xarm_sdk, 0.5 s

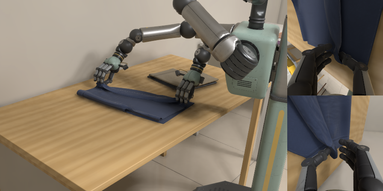R 743 68 47, 21 74 -64, 16 62 77, 21, tips 0 -20 145, 23 19 147, 0 18 147, -23 18 147. L 312 63 37, 15 55 -82, -22 -79 -57, 17, tips 0 18 145, 23 -17 147, 0 -16 147, -23 -17 147. Base. Camera -74 1610 721, 33 -86 -39, -92 -38 6
right.set_servo_cartesian([742.5, 67.8, 47.0, 129.7, 0.5, 165.0])
right.set_gripper_position(141)
right.move_thumb(0.0, -20.2, 144.8)
right.move_index(23.0, 18.6, 146.7)
right.move_middle(0.0, 18.5, 147.0)
right.move_ring(-23.0, 18.3, 146.5)
left.set_servo_cartesian([311.9, 63.5, 36.7, -145.0, 0.4, -15.6])
left.set_gripper_position(115)
left.move_thumb(0.0, 18.4, 145.0)
left.move_index(23.0, -16.7, 146.9)
left.move_middle(0.0, -16.3, 146.6)
left.move_ring(-23.0, -16.6, 146.8)
base.move(0.0, 0.0, 0.0)

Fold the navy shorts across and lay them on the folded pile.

right.set_servo_cartesian([738.6, 54.2, 52.2, 130.3, 0.3, 165.0])
right.set_gripper_position(218)
right.move_thumb(0.0, -24.7, 144.9)
right.move_index(23.0, 23.3, 146.7)
right.move_middle(0.0, 23.6, 147.0)
right.move_ring(-23.0, 23.6, 146.5)
left.set_servo_cartesian([309.2, 50.9, 42.9, -148.0, 0.2, -15.6])
left.set_gripper_position(189)
left.move_thumb(0.0, 22.9, 145.0)
left.move_index(23.0, -21.2, 146.9)
left.move_middle(0.0, -21.4, 146.7)
left.move_ring(-23.0, -20.7, 146.8)
